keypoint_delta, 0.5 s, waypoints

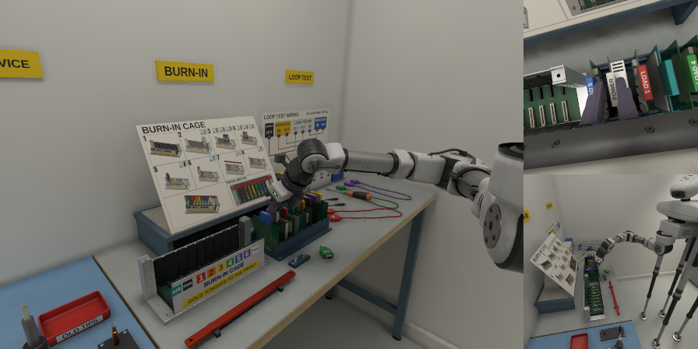R 32 337 740, -39 83 40, 71 0 70, 16. Base. Camera 1311, 0 29 96, 100 -1 0

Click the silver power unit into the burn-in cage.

R500500500511500511488500489 B500500500
